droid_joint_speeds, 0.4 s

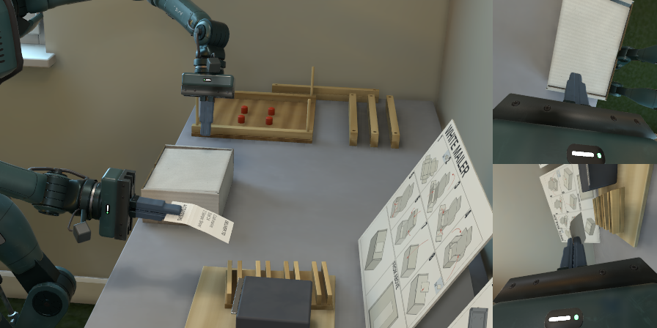R joints 78 72 -117 115 -41 -54 36, 540 -342 949, 100 -1 -9, -9 -1 -100, 0. L joints 97 33 -109 83 -63 58 -49, 528 91 931, 0 -41 -91, -100 -1 0, 0. Torso joints 392. Base. Camera 779 -1554 1575, -9 91 -40, 99 11 2

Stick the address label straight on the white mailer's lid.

[-0.11, -0.41, -0.01, 0.50, 0.31, -0.79, -0.44, 1.00, 0.00, 0.00, 0.00, 0.00, 0.00, 0.00, 0.00, 1.00, 0.002, 0.000, 0.000, 0.000]
